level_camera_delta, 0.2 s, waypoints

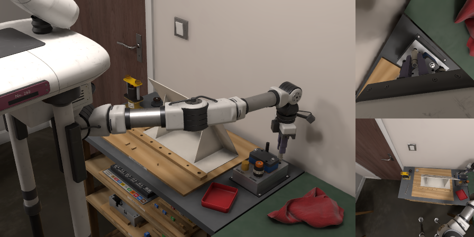R 380 901 1358, 0 100 1, 8 1 -100, 15. Base. Camera 1018, 0 50 87, 100 0 0

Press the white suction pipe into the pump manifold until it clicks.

R500508500500500500485 B500500500
